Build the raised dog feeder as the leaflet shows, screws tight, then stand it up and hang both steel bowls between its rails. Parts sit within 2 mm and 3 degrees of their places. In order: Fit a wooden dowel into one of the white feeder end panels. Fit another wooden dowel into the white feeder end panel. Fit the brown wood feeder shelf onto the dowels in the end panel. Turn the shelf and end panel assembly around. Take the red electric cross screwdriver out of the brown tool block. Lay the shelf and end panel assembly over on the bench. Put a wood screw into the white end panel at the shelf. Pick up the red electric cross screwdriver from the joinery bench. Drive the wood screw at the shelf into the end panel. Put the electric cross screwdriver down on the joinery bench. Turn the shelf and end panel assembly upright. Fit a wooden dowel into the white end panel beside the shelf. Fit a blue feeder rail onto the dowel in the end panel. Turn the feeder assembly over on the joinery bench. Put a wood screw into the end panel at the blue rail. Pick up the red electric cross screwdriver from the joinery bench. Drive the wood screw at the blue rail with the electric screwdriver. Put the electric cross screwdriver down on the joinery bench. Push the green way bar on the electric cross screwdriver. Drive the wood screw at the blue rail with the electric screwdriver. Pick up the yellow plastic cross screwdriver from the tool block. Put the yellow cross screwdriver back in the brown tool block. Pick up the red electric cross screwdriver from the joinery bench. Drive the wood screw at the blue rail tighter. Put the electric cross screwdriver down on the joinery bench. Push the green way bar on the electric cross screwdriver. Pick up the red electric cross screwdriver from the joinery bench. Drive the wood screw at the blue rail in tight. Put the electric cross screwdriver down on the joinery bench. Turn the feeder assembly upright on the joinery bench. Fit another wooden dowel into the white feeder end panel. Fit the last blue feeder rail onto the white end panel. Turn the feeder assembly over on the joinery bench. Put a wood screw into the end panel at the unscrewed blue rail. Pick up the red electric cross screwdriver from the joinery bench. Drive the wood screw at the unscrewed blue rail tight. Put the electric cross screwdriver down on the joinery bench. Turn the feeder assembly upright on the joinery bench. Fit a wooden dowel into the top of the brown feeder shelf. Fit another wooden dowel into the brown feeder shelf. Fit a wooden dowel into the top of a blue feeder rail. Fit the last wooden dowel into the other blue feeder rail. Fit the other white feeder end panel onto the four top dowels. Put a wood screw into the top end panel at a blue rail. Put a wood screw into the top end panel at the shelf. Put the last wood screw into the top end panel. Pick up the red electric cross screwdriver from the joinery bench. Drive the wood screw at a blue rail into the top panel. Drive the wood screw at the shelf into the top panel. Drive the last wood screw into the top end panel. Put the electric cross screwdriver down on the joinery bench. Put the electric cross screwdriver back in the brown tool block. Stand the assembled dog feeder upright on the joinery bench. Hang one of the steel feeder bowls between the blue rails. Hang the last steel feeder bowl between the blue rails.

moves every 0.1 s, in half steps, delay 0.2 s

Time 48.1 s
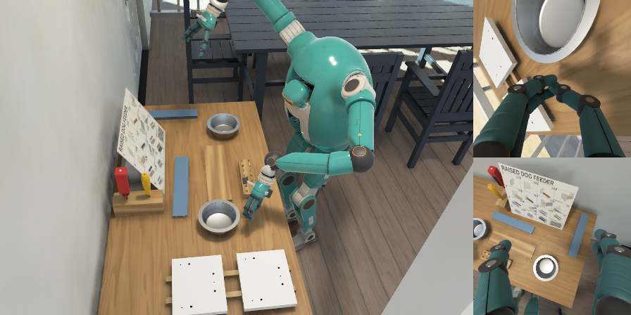C543 R461702638450583474451497587126t500425646i512574647m488574647e516662722 L520797494465583457547555569000t500503643i512499645m488499645e610728501

L474450519508506507500i500498501m500498501
L487476509
hold
hold
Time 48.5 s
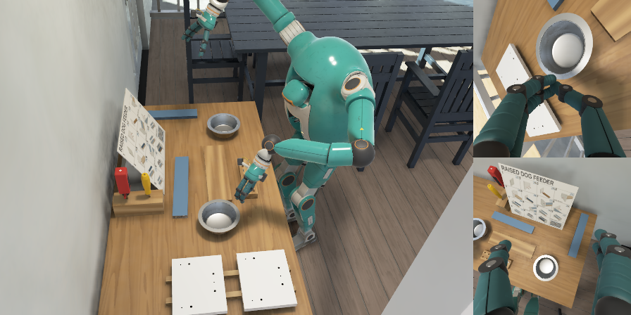C543 R461702638450583475451497587126t500425646i512574647m488574647e516662722 L512781500457584466547553570000t500505643i512498645m488498645e608722500

hold
B504500498
B515501494
B531503488
B545504483
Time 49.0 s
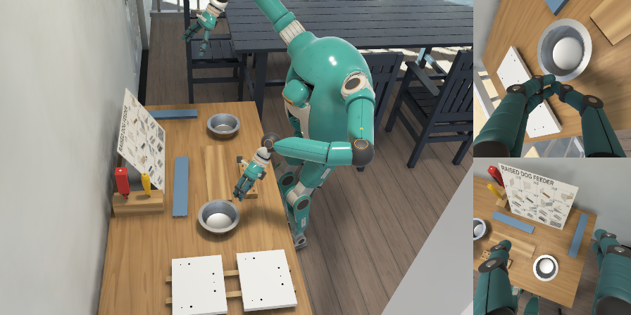C543 R461701638450583475451497587126t500425646i512574647m488574647e516662722 L511780501457584466547553570000t500506643i512497646m488497646e607722500

Lt500500501i500501500m500501500 B553504480
B555504479
B550504481
Lt500499500 B541503484
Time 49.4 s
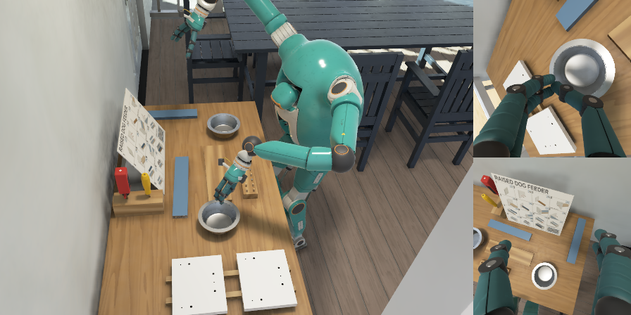C543 R446702635449583477455497589126t500425646i512574647m488574647e505662717 L490780496455584468551553568000t500507644i512497646m488497646e586722491

B527502489
B511501495
Lt500499500
Li500501499m500501499
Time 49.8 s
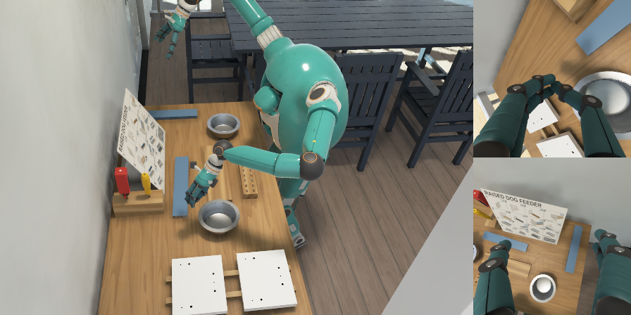C543 R429702633449583479459497591126t500425646i512574647m488574647e494662713 L467781492454584471554553566000t500506644i512497646m488497646e563722483

hold
Lt500499500i500502499m500502499
hold
hold
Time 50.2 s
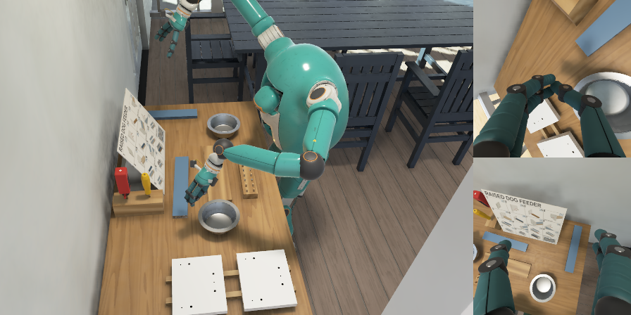C543 R431701634448583479460497591126t500425646i512574647m488574647e494662713 L468780493454584470554553566000t500506644i512497646m488497646e563722483

hold
hold
hold
L488508494497502500500
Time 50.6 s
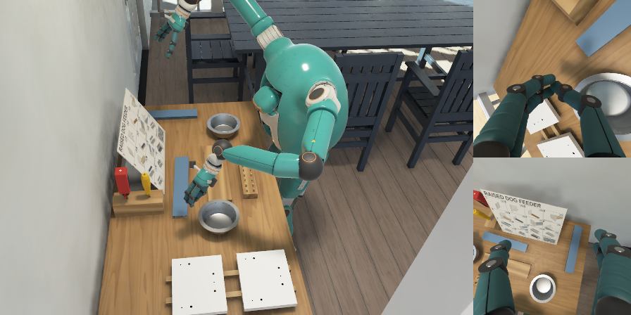C543 R431701634448583479460497591126t500425646i512574647m488574647e494662713 L467780492454584470554553566000t500506644i512497646m488497646e563722483

L476518488496506501500
L454534482493510500500
L437548475489512498500
L422558475489512495500
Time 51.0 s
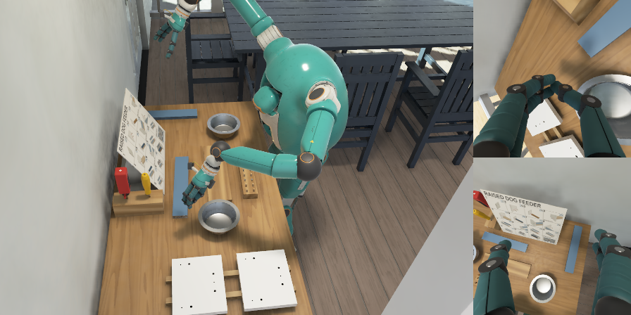C543 R430702634448583479460497591126t500425646i512574647m488574647e494662713 L465782491453583470555554564000t500506644i512497646m488497646e561723483

L415562476491512494500
L419564480492510493500
L428562483492508493500
L450560489494506495500
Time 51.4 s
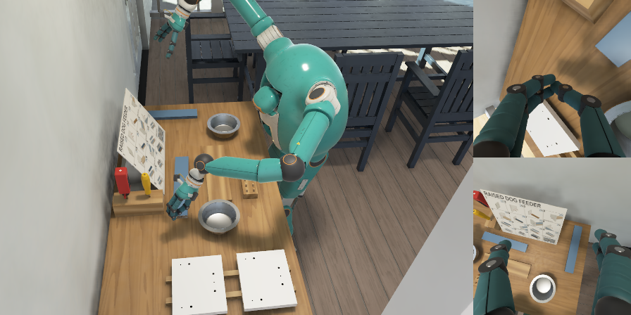C543 R430702634448583480460497591126t500425646i512574647m488574647e494662713 L449794486454583469562556555000t500506644i512497646m488497646e548731490

L471552494
L488542497
L497532500498500501500
L502520499
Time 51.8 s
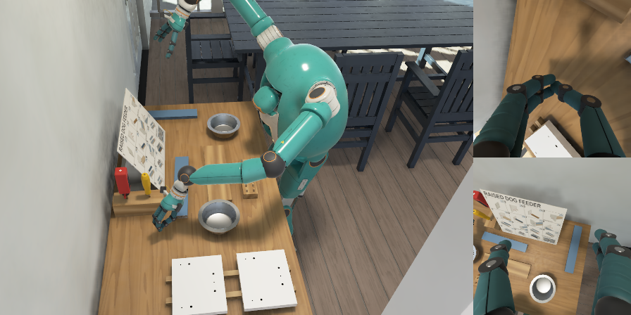C543 R430702634448583480460497591126t500425646i512574647m488574647e494662713 L438806483456584467567555550000t500506644i512497646m488497646e535737500

L500512500
hold
hold
hold
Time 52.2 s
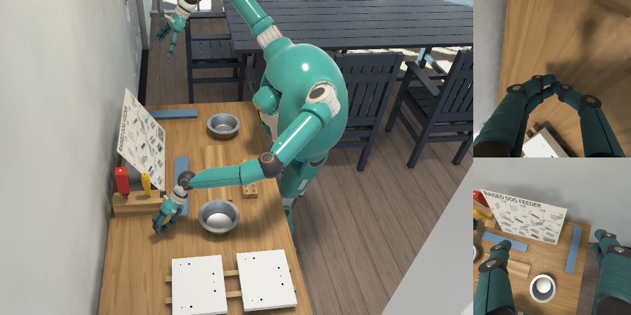C543 R430702634448583479460497591126t500425646i512574647m488574647e494662713 L438811483455583467567556550000t500506644i512497646m488497646e535740502

Lt500502500i500499500m500499500
Lt500512501i500487501m500487501
Lt500524502i500477501m500477501
Lt500525501i500472500m500472500
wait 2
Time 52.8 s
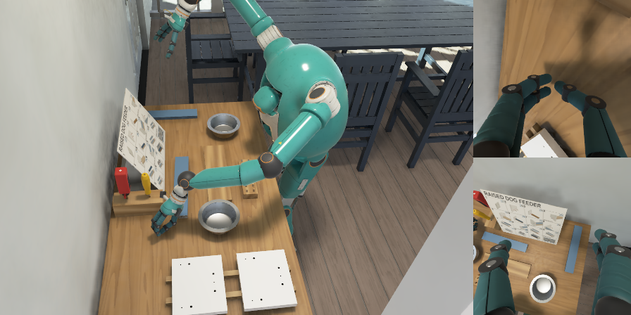C543 R430702634448583479460497591126t500425646i512574647m488574647e494662713 L438812483455583467567556550013t500517646i512487647m488487647e535740502

hold
hold
hold
hold
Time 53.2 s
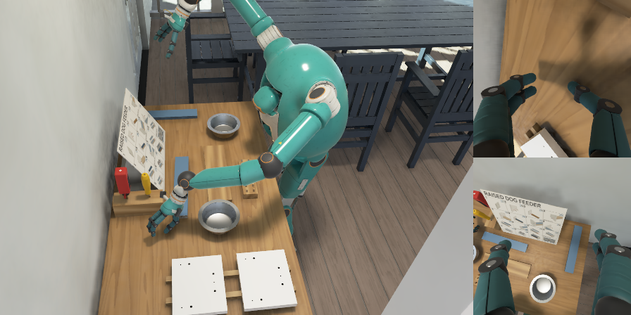C543 R430702634448583479460497591126t500425646i512574647m488574647e494662713 L438812483455583467567556550050t500534646i512467646m488467646e535740502

L502496503
L506488505
L514474509
L522460516
L525456517
L519464513
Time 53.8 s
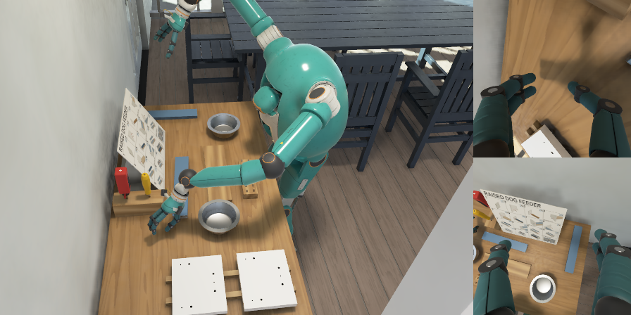C543 R430702634448583479460497591126t500425646i512574647m488574647e494662713 L439809484455583467567556549050t500534646i512467646m488467646e536738500

R500500500 L510480507
L502492503
hold
L500500500
